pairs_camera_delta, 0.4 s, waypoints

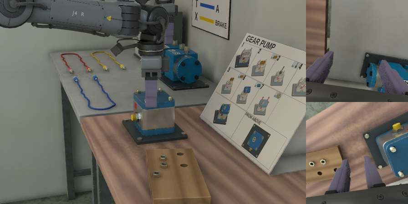R -5 -5 1201, 0 95 31, -3 -31 95, 31. L 39 -226 1634, 0 95 31, -29 -29 91, 94. Base. Camera 500, 0 -95 -31

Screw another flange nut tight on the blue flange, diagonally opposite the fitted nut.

R: position x=+14 y=+38 z=-45 rotation rx=+0.0 ry=-49.1 rz=-15.9 | L: position x=+0 y=+0 z=+0 | base forward=+0 left=+0 turn_left=+0.0
